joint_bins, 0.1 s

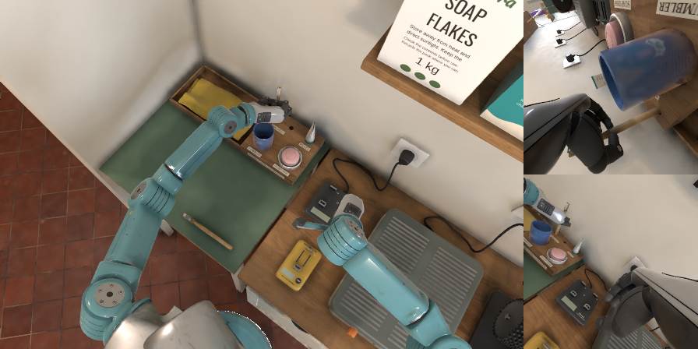R joints 106 23 -74 104 65 -100 75, 519 -60 234, 0 0 -100, 100 -1 0, 30, tips 15 24 124, 21 69 126, 4 69 125. L joints 65 28 -32 63 65 -36 -95, 780 270 134, 89 22 -40, -26 97 -3, 1, tips 18 -34 106, 19 -56 108, 6 -45 66. Torso joints 278. Base. Camera 199 -21 1106, 33 19 -92, 55 -83 3

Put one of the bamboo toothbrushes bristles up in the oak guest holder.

128 128 128 128 128 128 128 80 128 128 128 128 128 128 128 128 128 129 127 128 125 131 128 126 2 128 128 128 128 128 128 128 128 128 128 128 128 128
